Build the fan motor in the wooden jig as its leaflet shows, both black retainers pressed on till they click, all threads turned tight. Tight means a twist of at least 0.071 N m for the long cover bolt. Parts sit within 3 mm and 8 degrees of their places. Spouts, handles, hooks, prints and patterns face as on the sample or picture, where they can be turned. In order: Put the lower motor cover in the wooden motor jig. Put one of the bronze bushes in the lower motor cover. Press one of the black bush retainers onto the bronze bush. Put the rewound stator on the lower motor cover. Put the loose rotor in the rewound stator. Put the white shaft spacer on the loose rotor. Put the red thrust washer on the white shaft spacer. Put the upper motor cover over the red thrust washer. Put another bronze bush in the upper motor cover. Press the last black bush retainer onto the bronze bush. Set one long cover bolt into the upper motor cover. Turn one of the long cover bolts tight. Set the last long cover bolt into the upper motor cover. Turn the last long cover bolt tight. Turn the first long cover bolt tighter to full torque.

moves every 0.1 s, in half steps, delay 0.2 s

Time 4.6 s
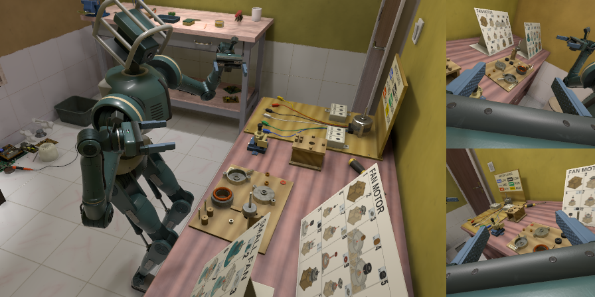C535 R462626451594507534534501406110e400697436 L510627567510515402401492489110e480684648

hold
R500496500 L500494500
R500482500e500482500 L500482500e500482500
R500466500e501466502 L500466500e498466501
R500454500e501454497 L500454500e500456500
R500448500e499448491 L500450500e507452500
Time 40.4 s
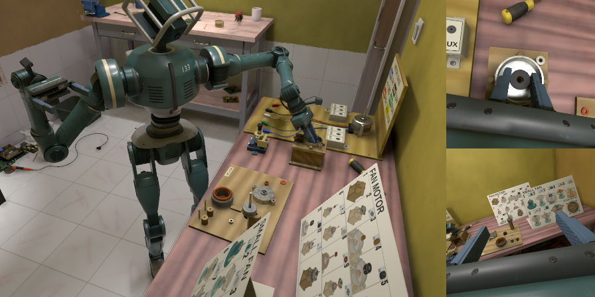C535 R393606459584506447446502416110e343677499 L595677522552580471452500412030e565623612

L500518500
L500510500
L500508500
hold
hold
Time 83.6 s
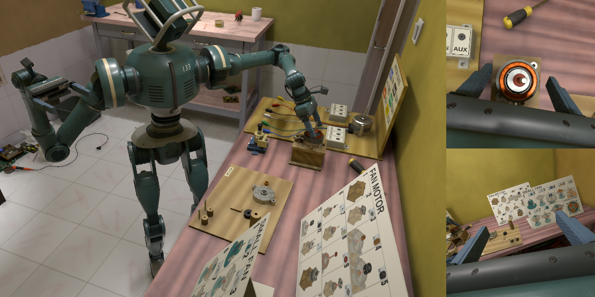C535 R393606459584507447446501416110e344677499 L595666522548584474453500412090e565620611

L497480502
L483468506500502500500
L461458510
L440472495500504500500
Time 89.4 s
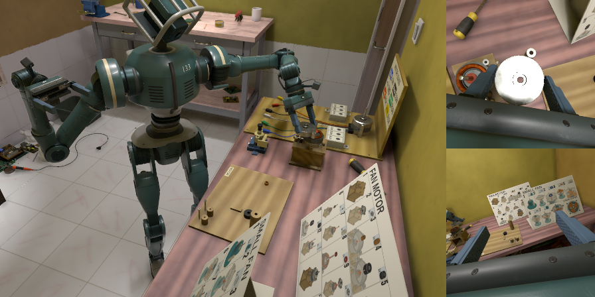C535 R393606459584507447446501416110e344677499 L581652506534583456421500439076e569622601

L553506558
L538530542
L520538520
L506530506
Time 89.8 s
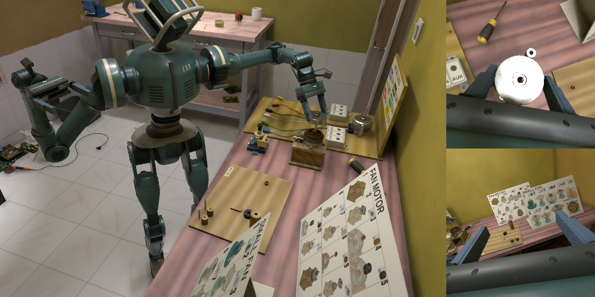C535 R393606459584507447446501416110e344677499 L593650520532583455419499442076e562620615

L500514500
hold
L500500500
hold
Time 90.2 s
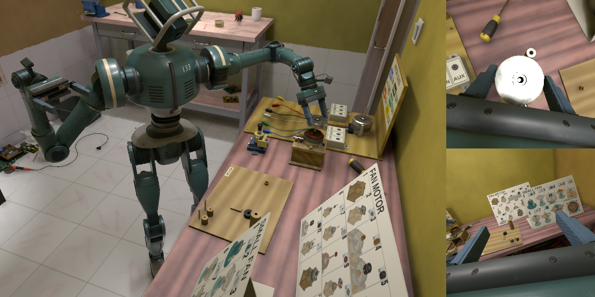C535 R393606459584507447446501416110e344677499 L595655521532583455419500442076e560619618

L500502500
L500506500500498500500
L501510502
L500512500
L500516500
L500522500
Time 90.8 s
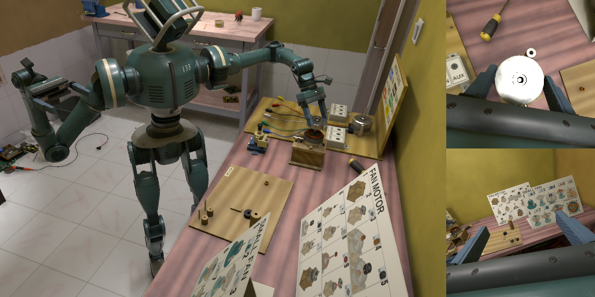C535 R393606459584507447446501416110e344677499 L595657521532583455419500441076e560619618

L500526500
L500528500
L500528500
L500528500
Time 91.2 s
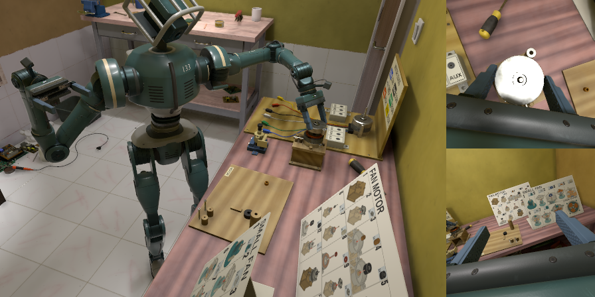C535 R393606459584507447446501416110e344677499 L595662521532583455419500441076e560619619

L499524503
L501514502
L500506500
hold
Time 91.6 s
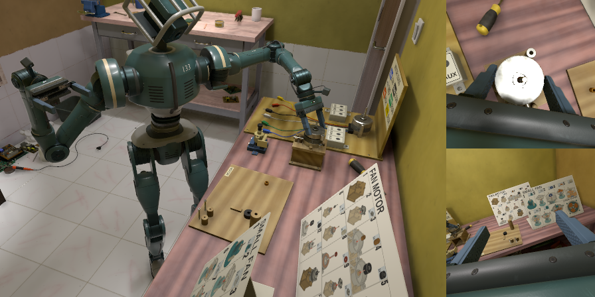C535 R393606459584507447446501416110e344677499 L595667522532583455419500441076e560618619

hold
L500502500501500502510
hold
hold
hold
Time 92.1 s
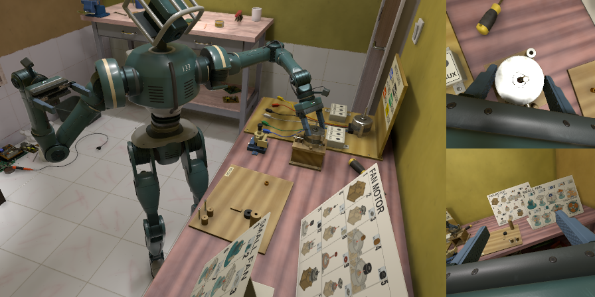C535 R393606459584507447446501416110e344677499 L595667522533583455419500441076e560618619

L500492500e501508502
L498480501
L494464509
L483448525
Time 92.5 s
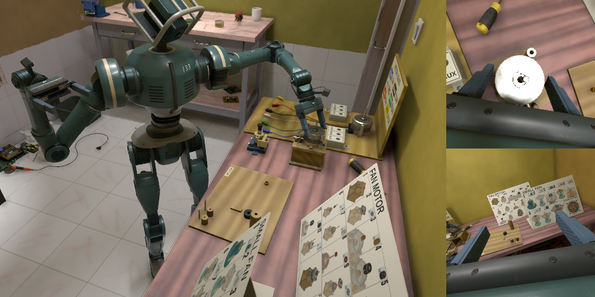C535 R393606459584507447446501416110e344677499 L595666522532584456419500441086e560620619

L463442521
L445452499
L433476476
L422504459
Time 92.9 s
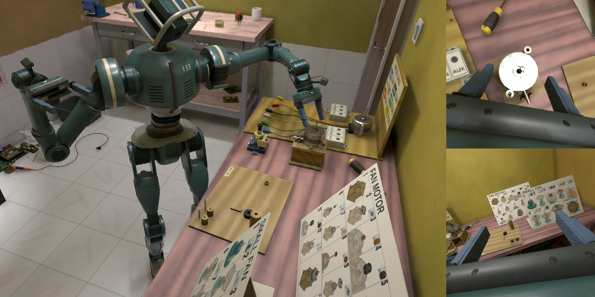C535 R393606459584507447446501416110e344677499 L590657525532584455419499441086e558619622

L419524450501498502500
L425534445
L431544439
L438550435500498500500
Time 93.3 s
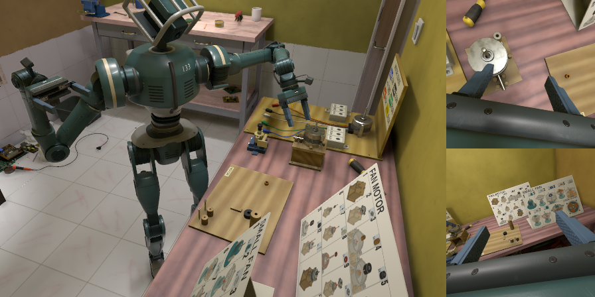C535 R393606459584507446446501416110e344677499 L572657515532584456420499440086e565620611

L445554435
L451556434
L455560432e516530398
L456560431503500501500e511530401
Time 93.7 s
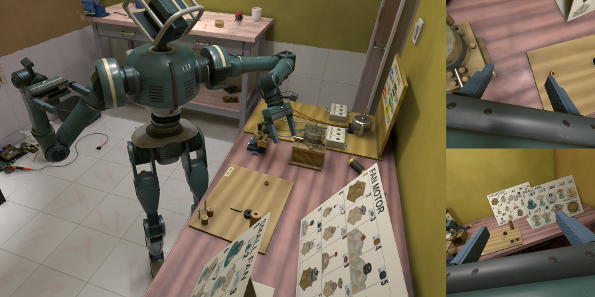C535 R393606459584507446446501416110e344677499 L560667503533584456421500439086e571625596

L460558433e500532403
L463560438500498500500
L470552445
L478538457
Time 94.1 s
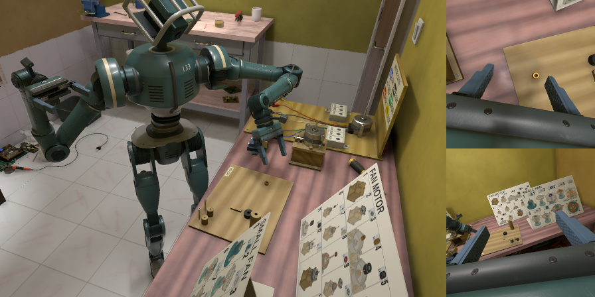C535 R393606459584507446446501416110e344677499 L550680488533585458421500439086e573632574

L486524474
L494510490
hold
hold
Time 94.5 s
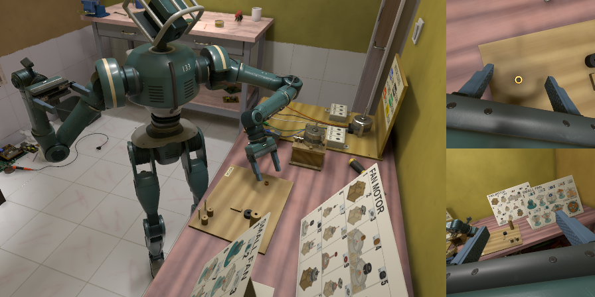C535 R393606459584507446446501416110e344677499 L545690478533584458421500438086e571638562

hold
L500514500500500500460
L503528501501500502460
L503530501501500502460
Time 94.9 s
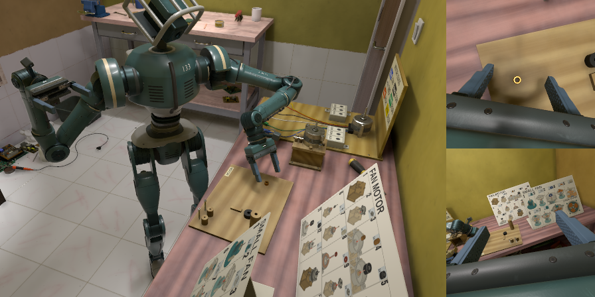C535 R393606459584507446446501416110e344677499 L545689478533584458421500439086e571638562

L501524502500500500460
L498520501500500500460
L500514500
hold
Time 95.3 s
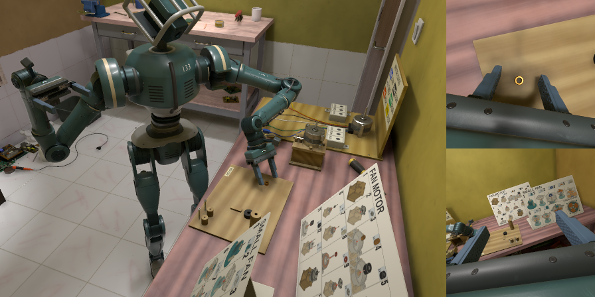C535 R393606459584507447446501416110e344677499 L545696478533585458421500439052e570641562

hold
hold
hold
L500500500500500500488
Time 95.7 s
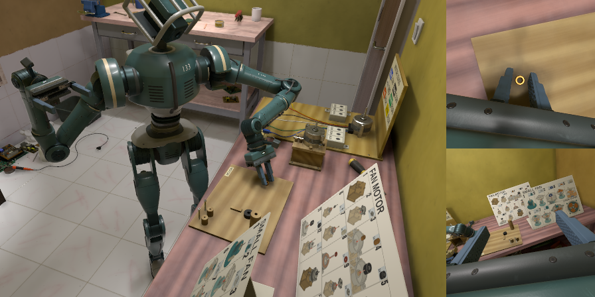C535 R393606459584507447446501416110e344677499 L545697478533585458421500439026e570641562

hold
hold
hold
L500490500
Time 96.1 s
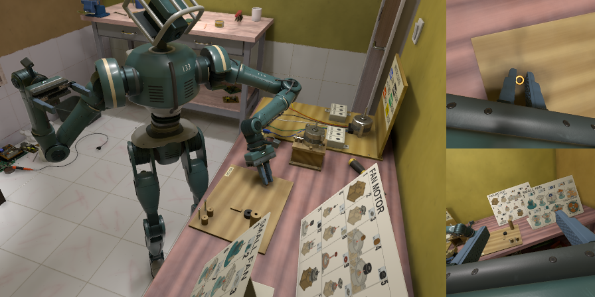C535 R393606459584507447446501416110e344677499 L545697478533585458421500439015e570641562

L500472500
L511456510500496500500
L533448529500490500500
L552444545500486500500
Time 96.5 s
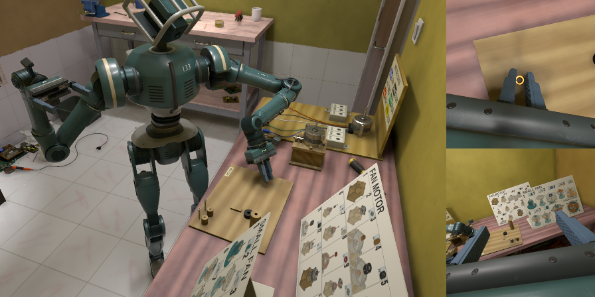C535 R393606459584507447446501416110e344677499 L545693479533585458421500438015e571640562

L561442551500486500500
L565442554500486500500
L563444555500486500500
L564444557500486500500
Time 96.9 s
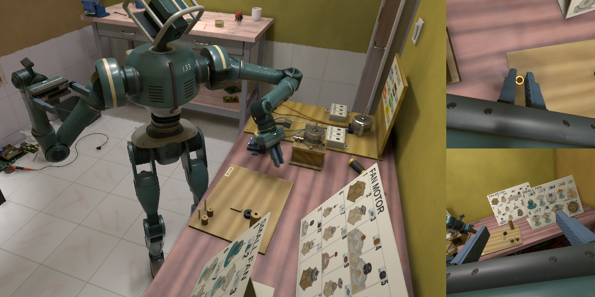C535 R393606459584507447446501416110e344677499 L557681488537585461428500431015e573633573

L566444555502484499500
L565444554502484499500
L563444555500486500500
L563444555500486500500
